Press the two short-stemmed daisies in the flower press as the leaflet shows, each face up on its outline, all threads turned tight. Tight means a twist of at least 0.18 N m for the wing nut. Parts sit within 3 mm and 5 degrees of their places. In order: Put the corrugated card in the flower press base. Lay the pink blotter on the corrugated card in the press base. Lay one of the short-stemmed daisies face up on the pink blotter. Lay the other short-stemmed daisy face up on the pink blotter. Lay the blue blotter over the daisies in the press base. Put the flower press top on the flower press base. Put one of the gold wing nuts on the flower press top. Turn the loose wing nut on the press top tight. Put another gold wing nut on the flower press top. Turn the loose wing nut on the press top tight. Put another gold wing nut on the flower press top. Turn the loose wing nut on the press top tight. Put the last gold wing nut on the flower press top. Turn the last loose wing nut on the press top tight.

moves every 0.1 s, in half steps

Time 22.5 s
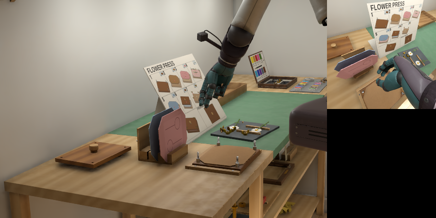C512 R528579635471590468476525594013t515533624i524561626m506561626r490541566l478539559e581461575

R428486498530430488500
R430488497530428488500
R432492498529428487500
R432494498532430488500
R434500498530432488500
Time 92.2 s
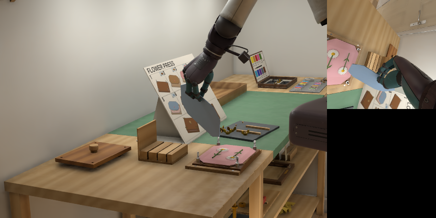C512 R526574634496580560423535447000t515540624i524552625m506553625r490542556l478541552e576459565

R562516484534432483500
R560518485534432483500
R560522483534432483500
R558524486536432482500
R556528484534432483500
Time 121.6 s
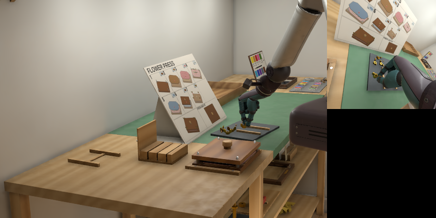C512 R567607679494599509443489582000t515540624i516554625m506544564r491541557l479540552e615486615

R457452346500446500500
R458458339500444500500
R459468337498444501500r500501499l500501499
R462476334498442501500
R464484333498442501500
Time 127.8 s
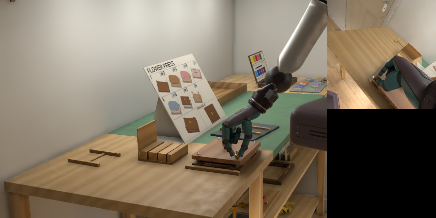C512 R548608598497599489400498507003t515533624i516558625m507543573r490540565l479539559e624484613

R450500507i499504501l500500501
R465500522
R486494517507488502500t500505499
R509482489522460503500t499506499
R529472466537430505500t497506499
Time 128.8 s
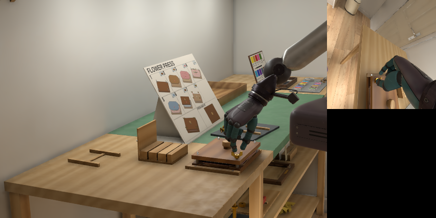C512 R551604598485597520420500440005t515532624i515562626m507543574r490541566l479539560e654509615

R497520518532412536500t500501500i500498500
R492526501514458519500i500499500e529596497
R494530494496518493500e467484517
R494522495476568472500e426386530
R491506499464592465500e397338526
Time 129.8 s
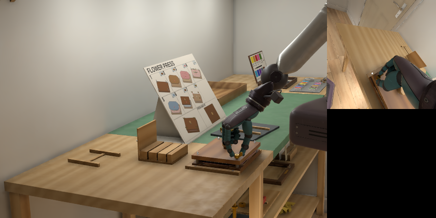C512 R550609601500600495400500492005t514532625i515562626m507543574r490541566l479539560e637493616

R483498480469564501500
R467496483480542502500i500501500
R453498498486530502500t503501500
R459500515487526504500
R473500527489522504500t504506499
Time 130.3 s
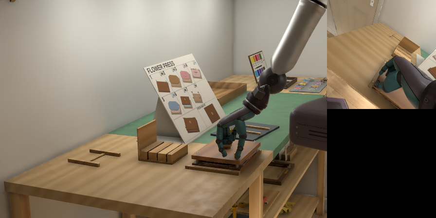C512 R544609599494597478404500527012t515525625i516562625m507543574r490541566l479539560e617482612

R495490510504490501500t502508498
R509476476530444497500t500509498
R530470455549406497500t498508498
R549472455561388500500
R553480481559390508500t498499500
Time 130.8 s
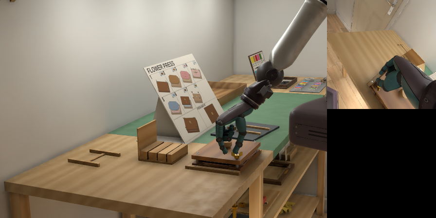C512 R546605596500600495400500490003t516534623i516562625m507543574r490541566l479539560e628486613

R542490512556396518500t499497501
R527500531548402525500t499497501
R513510527542402533500
R503518516539398538500
R496524501526428529500t500502500i500499500
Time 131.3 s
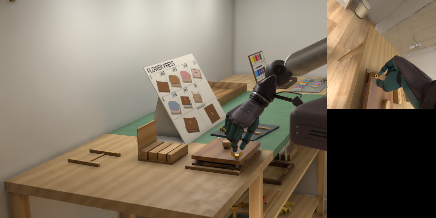C512 R551605601474594523432499427006t515531624i516562625m507543574r490541566l479539560e662524614

R492528494506488505500t500507499i500495499m500500498r500500499l500500499e496536508
R492526494483548480500t500502500i500499500m499500500r500499500l501500500
R491510497469584468500t500505499i500496499m500500499r500500499l500500499
R492496502458600467500t500497501i500501501m500500501r500500501l500500501e401338519
R494490508452604473500m500500501
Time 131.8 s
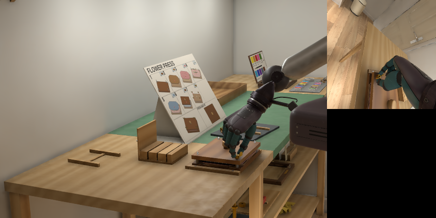C512 R550609601488597518417500444002t514534624i516561625m506543573r490540565l479539559e653514618

R497492509448606481500i500500501
R500498506444606488500t501499500
R497500499448598495500t500498500i499502500e344352465
R487498485460574500500e330372461
R472496484475550502500
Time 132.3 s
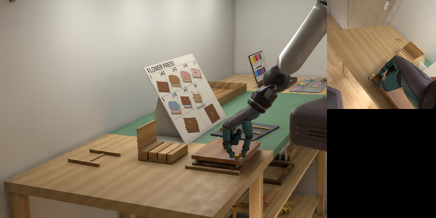C512 R549609600499599485401500511007t513531625i515562626m506544574r490540566l478539560e628486614

R456496495484534503500t503500500
R455498510489528504500t504502499i500500499
R468500525489526504500t505505499
R486494521497508503500t503508498
R502482493516468499500t501509498
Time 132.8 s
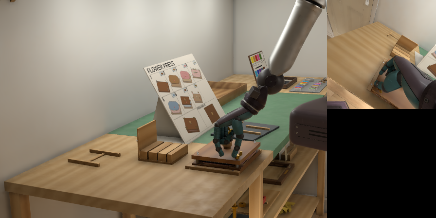C512 R542609601493597476405500531011t518526625i515562625m506544574r490540566l478539560e615482612

R518470465539428496500t499509498
R539468452554402498500t497507498e614530504
R550476465558398503500t498501500i500500501e674592520
R546490498554402510500t498497501
R534500527550410518500
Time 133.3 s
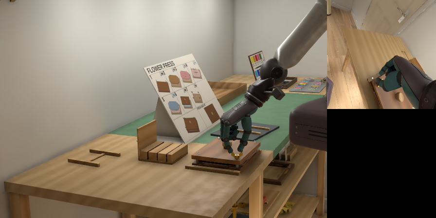C512 R549604597498600507404500472004t516534624i515562626m506544574r490540566l478539560e639492614

R517506528546408525500
R506504511544402532500
R499502496534420527500
R498498494521450519500e543588489
hold
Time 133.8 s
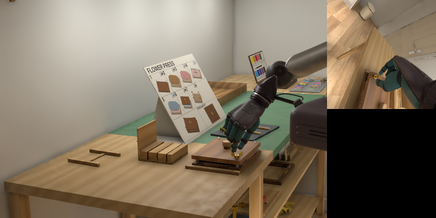C512 R550605600470592525436500423006t515532624i515562626m506543574r490540566l478539560e663525614

R497500499
hold
R499500498
hold
Rt500501500i500499500
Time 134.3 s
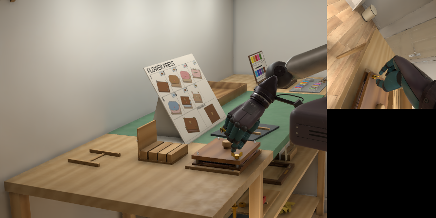C512 R550605600469592525438500422006t515532624i515562626m506543574r490540566l478539560e663527614

R498514501486526488500
R493532504465562469500
R490534509445594459500e408404535
R490516514430610457500
R496498514421618468500
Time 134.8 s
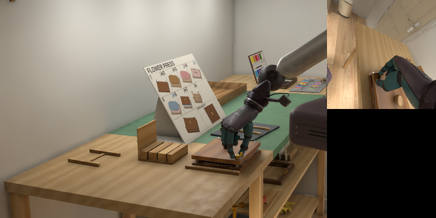C512 R549610601498600502407499462005t515532624i516561626m506543574r490540566l478539560e652514618

R502492514414620481500t500499500i500500499
R498494501429602493500i499501499
R486498483453572498500t501499500
R469500481475544502500
R453500492488530502500
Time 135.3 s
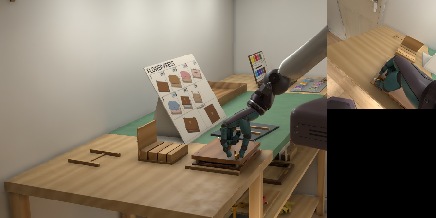C512 R547609599493593465402500521010t512528625i515562625m506544574r490540566l478539560e648507618

R457500509492526502500t504502500
R470500524493524504500t504506499
R491492511503494501500t502508499
R507478481518448498500t500509498
R524468463533406498500t498509498
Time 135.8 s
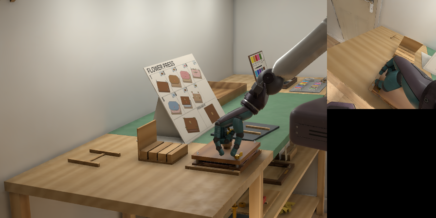C512 R543607600494594466401500517006t517532624i515562625m506544574r490540566l478539560e644507620

R545466463542382501500
R548476487542376508500t498499500e551598501
R538490515540374515500t499497501e526602509
R517504526536372522500e498602520
R500516519532374528500t500499500e468594525
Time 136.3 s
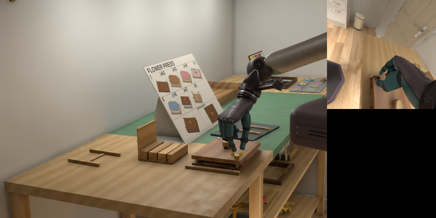C512 R550605601503600496424500435006t515532624i515562625m506544574r490540566l478539560e652525621

R493526504518424517500t500503500i500499500l500500499
R494534495499508496500t501507498i501494498m500500498r500500498l500500498
R499524498479582481500t500502500i500499500m500500499r500500499l501500500e516470491
R502510506467624475500t500505499i500496499m500500499r500500499l501500499e527442481
R505498509458638480500t501504499m500500497r500500497l500500498
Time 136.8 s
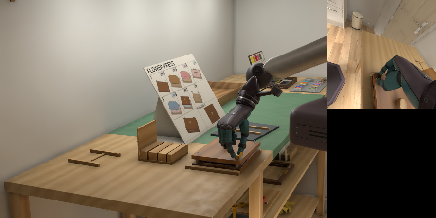C512 R549609601506599488411500454001t514535624i516560625m506544573r490540565l479539559e650527621

R507498508454642487500i501496499m500500498r500500498l500500498
R501498496459620496500t501502499i500498499m500500499r500500499l501500500
R489500478471584501500t500499500i500501500m500500502r500500502l500500502
R470500478482550504500t500499500i500501500l500500502
R453500490490532503500i500500501
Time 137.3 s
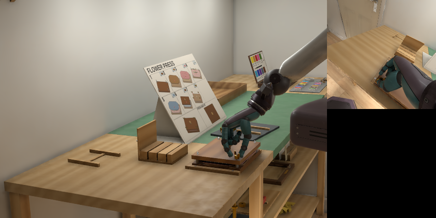C512 R547609599493593465402500521007t511530624i516560624m506544573r490540565l479539559e650509618

R453500511492526502500t503503500i500499500
R469502527492524502500
R490492514503494501500t501509499
R505478484518448498500t499509498
R524466463534406500500t498509498
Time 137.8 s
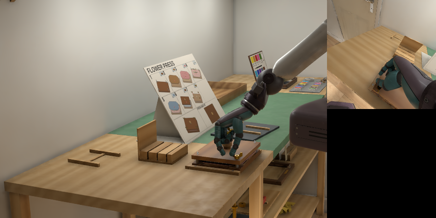C512 R543608600494594466401500516001t515535624i516559624m506544573r490540565l479539559e644508619

R542466461540384502500t498505498
R548476487542376508500t500497500i500502500
R538490515540374515500t500495501i499502501m500500501r500500501e518598509
R517504528536372522500t500494501i499503501e491600519
R500516519532374528500t500498501e468594525
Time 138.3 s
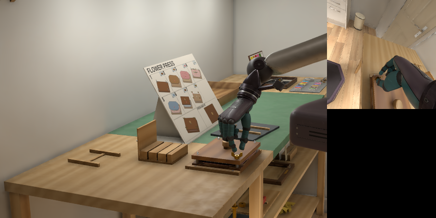C512 R550605601503600496424500435005t514533624i515561625m506544574r490540566l479539559e652526620

R493526504516426518500t501502500i500498500e468562518
R494534495497508497500t501508498i501493498m500500498r500500498l500500499e487516506
R499526498479584479500t501503499i501497499m500499500r499500500l501500500e514474491
R502510506467624475500t500498501i500502501m500500501r500500501l500500501e527442481
R505498509458638480500t500496501r500500501e537426471
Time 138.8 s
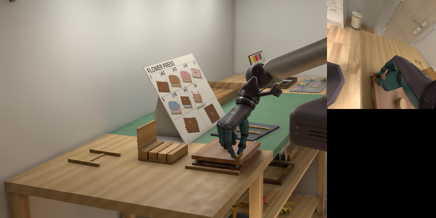C512 R549609601506599488411500455002t514534624i516561625m506543574r490540566l479539560e651529621

R506498506454640487500t501500500i500499500e534410468
R501496496459620496500i500498499l500500499
R487498479473584500500t500502499m500500499
R470498478482550504500t500501499i500499499
R453498492489532504500
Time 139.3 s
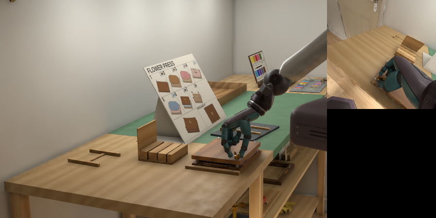C512 R547609599493593465402500521007t511529624i516559625m506544574r490540566l478539559e650510618

R454500513490526503500
R467502527492524502500t502507499
R490492509504490501500t500509498
R512478473523438499500t499510498
R535468464540392500500t498509498
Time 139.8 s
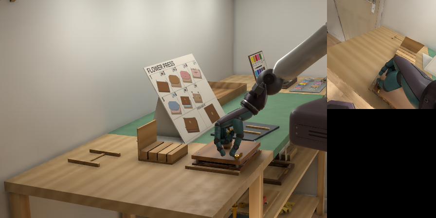C512 R543608599495594467401500513001t515536623i516559624m506544574r490540566l478539559e646510620

R553466481547370504500t499503500
R550476507548364512500t500497501i499502501l501500501
R527490512545358522500t501495502e502594514
R502500508534376523500t501495501i500502501m500500501e474578523
R492502502522416516500i500501500e471550520
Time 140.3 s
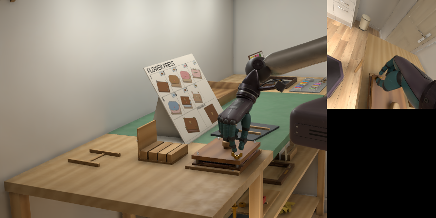C512 R550605600501600499430500429005t515533624i516561626m507544574r490540566l479539560e652529621

R494502500t500498500i500501500
hold
hold
hold
R501520502489538491500
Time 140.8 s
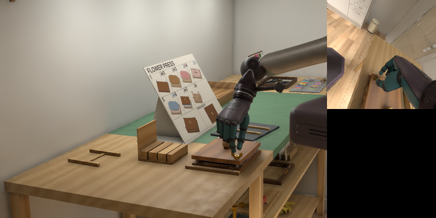C512 R549605601499600502438500422006t515532624i516562625m507544575r490540566l479539560e649532622

R499538504480578483500t501505499i501495499m500500499r500500499l500500499e512488492
R501534508468608479500t501500500i500499500r500501500l500499500
R503512510463618482500t500504499i500496499r500500499l500500499
R506496506460620487500t500506498i500494498m500500497r500500498l500500498
R507494502460616494500t501505499i501495499m500500498e521412472
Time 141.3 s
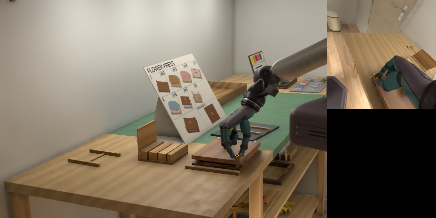C512 R550610601504597476401500486002t515535623i516560625m507544572r490540564l479539558e654525619

R496496489468592500500t501500500i501498500m500499500r500501500l501500500
R482498476480562502500t501498500i500501500m500500502r500500502l500500502
R462498480486538502500
R451500497490528503500t503500500r500500501
R459500517492524502500
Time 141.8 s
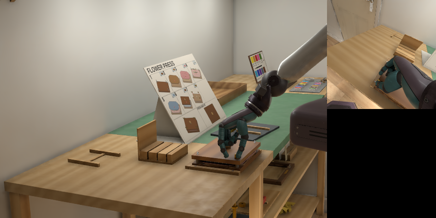C512 R544609599491593463404501526011t515526625i516560625m507544574r490540566l478539560e646508619

R476498524t502506499
R496486501508476499500t500508499
R512472473525432498500t499509498
R532466461536396501500t498509498
R549468468541380504500t499504499i500501500e551598496
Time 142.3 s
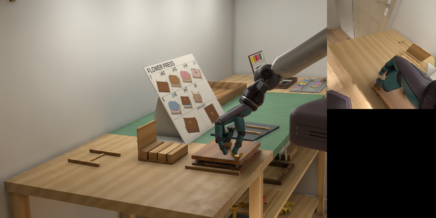C512 R546606598501596473400500494002t515535623i516560625m507544574r490541566l478539560e649515620

R546482498541374510500t500498501e530600503
R530496522539372517500t500496501i500502500e500596513
R510510526535372525500e473586521
R495520512527386525500t500499500
R492528501509458510500t500505499i500496499m500499499r500500499l501500499e475540514
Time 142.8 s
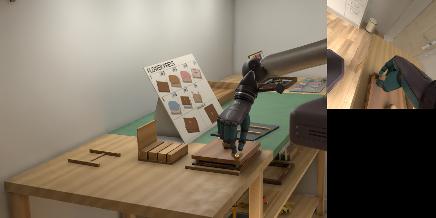C512 R550607601498600501440500420006t515532624i516562625m507544574r490541566l478539560e651533622

R494532495490540488500t500501500i500498500m500499500r500499500l501500500e498504501
R500520500474604477500t500502500i500498500r500499500e525470486
R502504508463632476500t500498501i500501501r500500501
R505496509455640483500t501502499i500498499r500501500
R506494505453636492500t500504499i500497499m500500499r500500499l500500499
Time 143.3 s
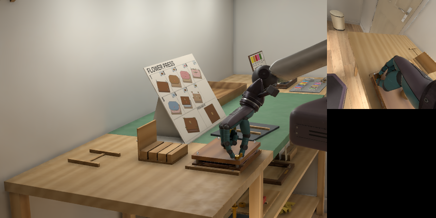C512 R550610601505597477402500481003t515534624i516561625m507543574r490540566l479539560e654527620

R496496489464606499500t500501500i500498500r500500499
R482496476477570501500t500499500i500501500m500500501r500499500l500500501e458404499
R463498482486540502500i500501500m500500501l500500501e429424514
R451500499490528503500i500501500e423446520
R459500517492524502500
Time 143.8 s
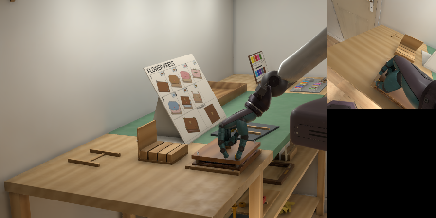C512 R544609599491593463403501526011t514526625i516561625m507543574r490539566l479539560e648510619

R476498524495516504500t502507499
R496488501508478499500t500509499
R512472473525432498500t499510498
R532466463537396499500t498509498
R547468468541378504500t499502499
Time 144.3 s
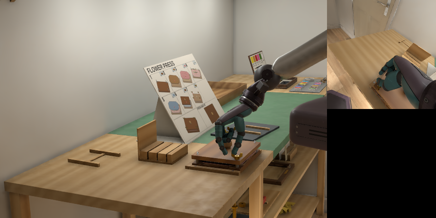C512 R546606598502596474400500494001t515536623i516561625m507543574r490539566l479539560e651517620

R546482498541374510500t500497501i500501500r500501500e523594501
R530496522539372517500t500495501e499592511
R510510524535372525500i499501500e473590521
R495518512527386525500t501500500e461572523
R491528499509458510500t501506499i500496499m500500499r500500499l500500499
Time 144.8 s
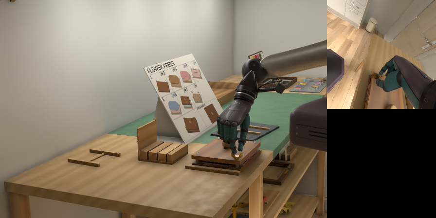C512 R550607601498600501440500420005t515533624i515562625m507543574r490540566l479539560e651535622

R495532497490540488500t501500500i500501500m499500500r499500500l501500500
R501520502472604477500t500503499i500497499m499500500l500500499e527468485
R505504509461632477500t500498501i500502501r500500501l500500501e545444475
R507496508455640483500t500503499i500497499r501500500l500500499e553434469
R505496503455636491500t501504499m500500499r500500499e537410470
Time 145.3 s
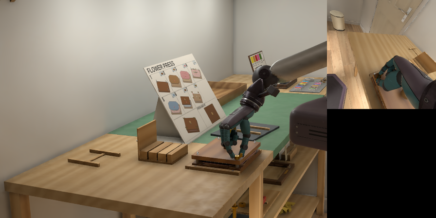C512 R550610601504597477402500481002t515535624i516561625m506543574r490540566l479539559e655529619

R492498488468598498500t500501499i500498499l500500499
R477498474482554502500t500499500i500499500m500500501r499500500
R467498475m500500501l500500501
R465498484498498501500
R482490491506466500500
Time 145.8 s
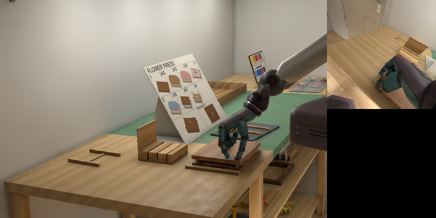C512 R545610598496594466401500513009t513528625i516560625m506543574r489540566l478539559e651517619

R501476491513430500500t502507499
R515468489516398503500t502509499e506598511
R524466488516380505500t501509498e485584517
R523478495518372509500e456574527
R524494503516368512500t500498500i500501500e430558531
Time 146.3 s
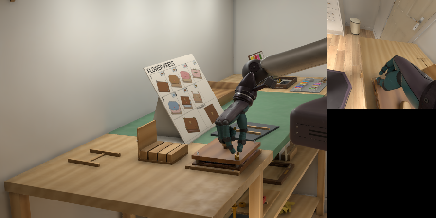C512 R549605597513598482417501444000t516537623i516560625m506543574r489540566l478539560e650532622

R516502510513368515500t500495501i500502500e416546533
R508502512509368516500r501500500e401528533
R499498511505368517500e396516531
R494498506504368518500e391514526
R492496502500396515500
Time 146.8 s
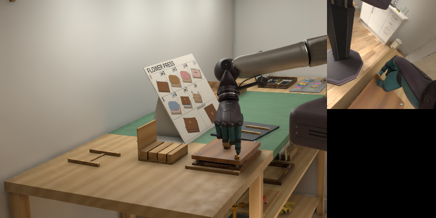C512 R550606601509600500494500400005t515532624i516561625m506544575r490540566l478539560e632538628

R494498500501436508500t500499500
R497498499
hold
hold
R503498497498458507500
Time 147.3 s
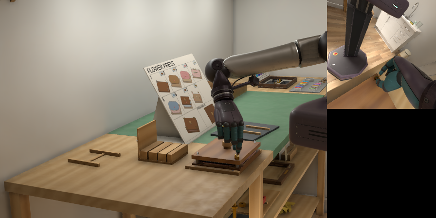C512 R549606601506600501514500401006t515531624i516561625m506544575r490540566l478539560e625539629

R507502496495424512500e453506504
R506520498495426512500
R503538501t500504500i500497500
R503534503501496502500
R503516501500526500500t500504500
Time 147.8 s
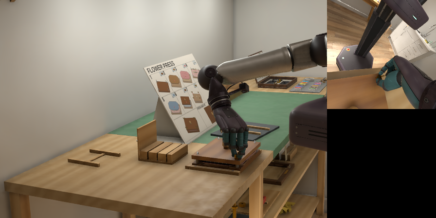C512 R550610601500600500545500411003t515534624i516560625m506543575r490540566l478539560e619541630

R502502499502566499500t499500500i500501500e558514492
R502500499500600500500t500503499i500496499m500500499
R501500497500630500500t501508498i501492498m500500497r500500498l501500497e624514473
R502500499501644502500t502511497i501489497r500500497
R501500497501652502500m500500497e644490452
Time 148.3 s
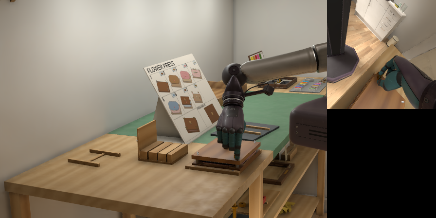C512 R550610601501600501470501405002t511534624i516559625m506544572r490540563l479539557e637543626

R499500498501652502500t504512497i501490497m500500497r500500497l501500497e630474448
R499498498499634504500m500500497r500500497
R497498499499614504500m500500497
R498500501501596504500t508512497i501490497m500500497r500500497l500500498
R497498499501588502500e511410488
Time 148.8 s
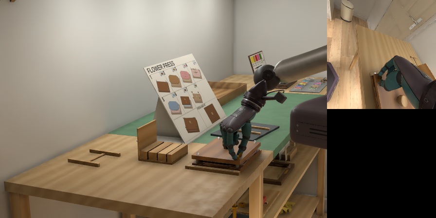C512 R550610600501600500408501462000t506535623i517557625m506544567r491540559l479539554e657533619

R499498498501582502500m500500497r499501497l500501498e515462487
R497500499501578502500e533540483
R497498499501578502500i501491497m500500497l500501499
R496498501503572501500e526608483
R498498501503552501500m500501498r500501499l500501499
